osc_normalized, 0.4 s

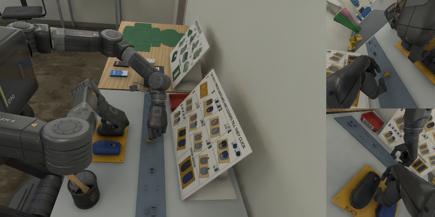R 385 33 843, -13 -2 -99, 98 12 -13, 11, tips 17 28 107, 17 66 108, 6 43 74, -10 40 66, -21 39 59. L 538 16 836, -1 -3 -100, 4 100 -3, 8, tips 18 -31 106, 18 -64 108, 6 -44 74, -10 -40 66, -21 -40 59. Base. Camera 525 -576 1493, 6 76 -65, 100 -2 7

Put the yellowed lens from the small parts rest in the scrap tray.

[0.123, -0.225, 0.054, 0.038, -0.046, 0.411, 0.76, 0.000, 0.000, 0.000, 0.000, 0.000, 0.000, 0.000, 0.000, 0.000, 0.000, 0.000, 0.000, 0.000, 0.000, 0.000, 0.006, -0.053, -0.020, -0.003, -0.007, -0.027, 0.83, 0.000, 0.000, 0.000, 0.000, 0.000, 0.000, 0.000, 0.000, 0.000, 0.000, 0.000, 0.000, 0.000, 0.000, 0.000, 0.000, 0.000, 0.000]
